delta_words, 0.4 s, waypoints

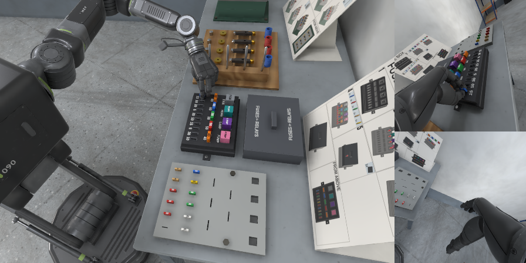R -285 333 27, 0 100 0, 90 0 -43, 96, tips 15 -12 123, 21 106 124, 4 106 125, -13 107 122, -28 104 102. L -17 617 616, 7 97 -22, -41 23 88, 0, tips 14 -44 123, 24 -55 126, 6 -51 124, -10 -43 56, -22 -42 50. Base. Camera 655, -5 81 59, 100 6 0

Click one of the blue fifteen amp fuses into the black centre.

R right 1 L left 1 down 1 tipaway 0 open 1t502494498i499505498m500502499r500500500l500500500 B500500500
